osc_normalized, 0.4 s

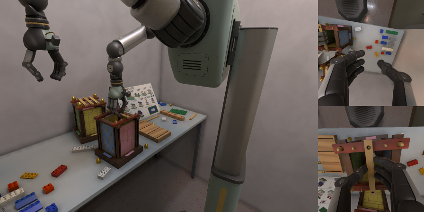R 448 22 266, -3 -3 -100, 14 99 -3, 14, tips 0 -17 145, 23 14 147, 0 14 146, -23 14 146. L 500 318 492, 1 -1 -100, 13 99 -1, 31, tips 0 25 145, 23 -23 147, 0 -23 147, -23 -24 147. Base. Camera -96 644 604, 42 -84 -34, -89 -46 4

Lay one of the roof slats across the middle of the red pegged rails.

[0.002, 0.001, -0.038, 0.000, 0.000, 0.000, 0.78, 0.000, -0.042, 0.012, 0.000, 0.022, 0.006, 0.000, 0.006, 0.001, 0.000, 0.025, 0.007, 0.000, 0.000, 0.000, 0.000, 0.000, 0.000, 0.52, 0.000, 0.000, 0.000, 0.000, 0.000, 0.000, 0.000, 0.000, 0.000, 0.000, 0.000, 0.000, 0.000, 0.000, 0.000]
